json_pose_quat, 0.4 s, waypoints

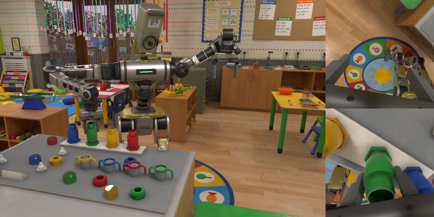R 274 -318 96, -16 -6 -98, 30 -95 1, 54. L 337 386 370, 0 0 -100, 0 -100 0, 110. Base. Camera 1593 -222 571, -94 20 -27, 21 98 0
{"right": {"position": [0.274, -0.318, 0.096], "rotation": [0.016, 0.985, 0.151, -0.085], "gripper": 0.054}, "left": {"position": [0.337, 0.386, 0.370], "rotation": [0.000, 1.000, 0.000, 0.000], "gripper": 0.110}, "base": [0.000, 0.000, 0.000]}

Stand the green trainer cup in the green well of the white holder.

{"right": {"position": [0.274, -0.317, 0.088], "gripper": 0.049}}
